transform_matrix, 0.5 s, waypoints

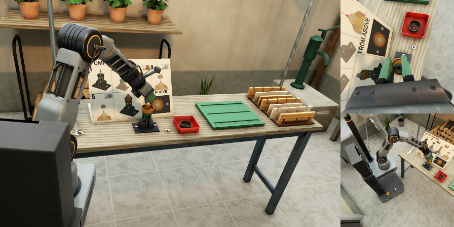R 531 -283 177, 39 -52 -76, -80 -60 0, 21. Base. Camera -585 -261 778, 85 -10 -52, -4 -99 12
matrix: 0.458 -0.800 0.388 0.531 -0.609 -0.600 -0.519 -0.283 0.648 0.001 -0.762 0.177; gripper: 0.021
base: 0.000 0.000 0.000

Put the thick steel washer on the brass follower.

matrix: 0.458 -0.800 0.388 0.530 -0.609 -0.600 -0.519 -0.283 0.648 0.001 -0.762 0.158; gripper: 0.017
